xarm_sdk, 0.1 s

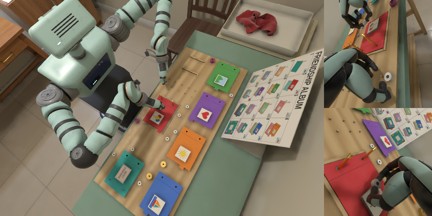R 494 9 839, 0 0 -100, 95 30 0, 6, tips 15 25 90, 15 51 91, 6 36 56. L 424 181 814, 0 0 -100, -62 78 0, 16, tips 14 -19 90, 14 -59 91, 5 -37 62. Base. Camera 739 -164 1551, -29 24 -93, 84 53 -13
right.set_servo_cartesian([494.2, 9.4, 839.1, -180.0, 0.2, 107.4])
right.set_gripper_position(60)
right.move_thumb(14.8, 25.5, 90.1)
right.move_index(15.5, 51.0, 91.0)
right.move_middle(5.6, 36.4, 55.6)
left.set_servo_cartesian([423.6, 181.2, 814.1, 179.9, 0.2, -141.5])
left.set_gripper_position(166)
left.move_thumb(13.7, -19.5, 90.5)
left.move_index(14.1, -59.0, 91.4)
left.move_middle(5.0, -36.6, 62.4)
base.move(0.0, 0.0, 0.0)

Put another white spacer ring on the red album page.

right.set_servo_cartesian([484.5, 41.1, 854.5, -180.0, 0.1, 107.4])
right.set_gripper_position(0)
right.move_thumb(15.7, 31.2, 87.8)
right.move_index(15.9, 46.4, 88.6)
right.move_middle(5.5, 36.4, 54.1)
left.set_servo_cartesian([423.6, 181.4, 814.0, 179.9, 0.2, -141.5])
left.set_gripper_position(164)
left.move_thumb(13.8, -19.4, 90.5)
left.move_index(14.1, -59.1, 91.4)
left.move_middle(5.0, -36.6, 61.8)
base.move(0.0, -0.2, 0.0)
